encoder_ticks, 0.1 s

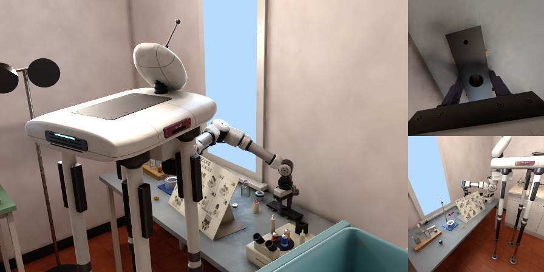R joints -10 96 120 88 82 61 34, 722 -264 21, 1 0 -100, -95 32 -1, 58. Torso joints 672. Base. Camera -938 -944 1026, 78 53 -33, 56 -83 -3
1938,3145,3410,3046,2982,2739,2438,58,672,0,0,2048

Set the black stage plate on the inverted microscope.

1933,3160,3399,3058,2973,2749,2436,48,672,0,0,2048
